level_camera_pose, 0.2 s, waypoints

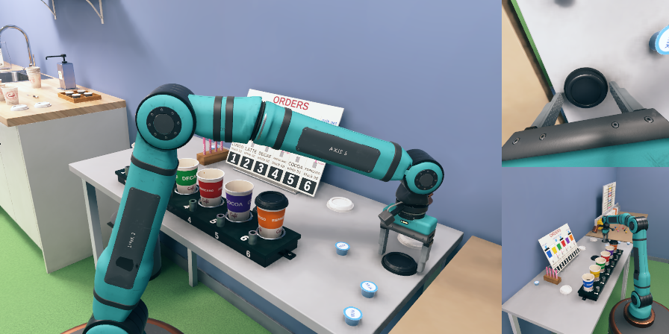R 373 549 798, 0 100 0, -72 0 70, 86. Base. Camera 572, 1 37 93, 100 -2 0
R593637450500600500428500570086 B500500500

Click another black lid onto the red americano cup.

R593636450500600500428500570065 B499501500
